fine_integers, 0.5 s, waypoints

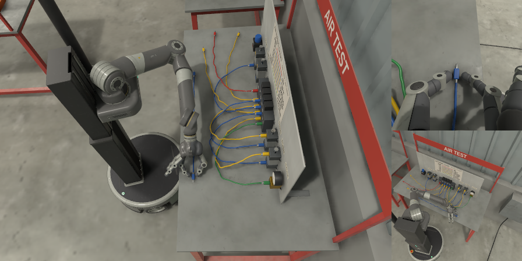R 330 -382 27, -14 -64 -76, -98 22 0, 20, tips 0 -23 176, 30 125 157, 0 21 178, -30 125 157. Base. Camera 342 -923 1368, 3 50 -87, 97 -21 -8
33027,-38161,2746,15787,-19673,5857,2048,0,-2308,17554,3034,12480,15679,0,2070,17791,-3034,12498,15662,0,0,0

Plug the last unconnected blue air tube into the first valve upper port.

32899,-38258,1905,15782,-19665,5879,1987,0,-2227,17546,3034,12484,15674,0,1874,17788,-3034,12582,15570,7,-5,0
